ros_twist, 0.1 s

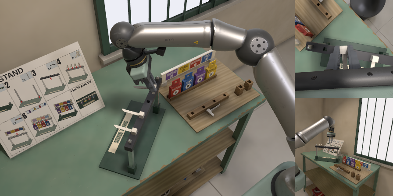R 550 198 269, -25 -30 -92, -77 64 0, 15. Camera 25 591 980, 53 -37 -76, -58 -82 0

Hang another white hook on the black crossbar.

twist: {linear: {x: 0.004, y: 0.057, z: -0.045}, angular: {x: 0.00, y: 0.02, z: -0.73}}
gripper: {position: 0.000}
